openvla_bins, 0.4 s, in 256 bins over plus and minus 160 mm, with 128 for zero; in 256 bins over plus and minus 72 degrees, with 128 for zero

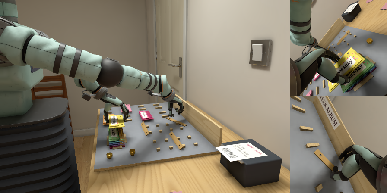R 151 94 943, 9 97 23, 81 -21 55, 15, tips 14 20 91, 14 59 91, 5 36 62. L -115 94 784, 4 96 28, -98 8 -17, 55, tips 12 -5 104, 18 -72 105, 4 -72 105. Base. Camera 392, -4 -96 -27

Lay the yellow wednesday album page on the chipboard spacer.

128 134 132 128 128 128 50 128 128 128 128 128 128 128 128 128 125 134 125 128 128 128 127 128 128 128 128 128 128 128 128 128 128 128 128
